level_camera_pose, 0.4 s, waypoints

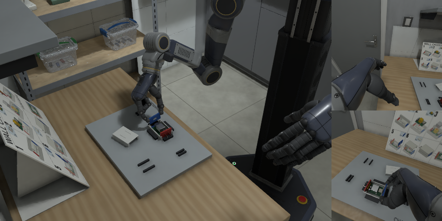R -64 721 852, 33 90 -30, -81 11 -57, 24, tips 15 19 124, 15 72 125, 6 45 63, -10 42 56, -22 42 51. L 217 483 503, -57 75 33, 56 7 83, 96, tips 15 12 123, 21 -106 124, 4 -106 125, -13 -107 122, -28 -104 102. Base. Camera 1605, -2 64 77, 100 3 0
R484680463533590470419511443024t500500500i500500500m500500500r500500500l500500500 L554621376443575533556507583096t500500500i500500500m500500500r500500500l500500500 B500500500

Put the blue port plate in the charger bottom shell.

R484681463532590470418510444009t501517496i502482496m500499500l501499500 L554621376443575532556507582096
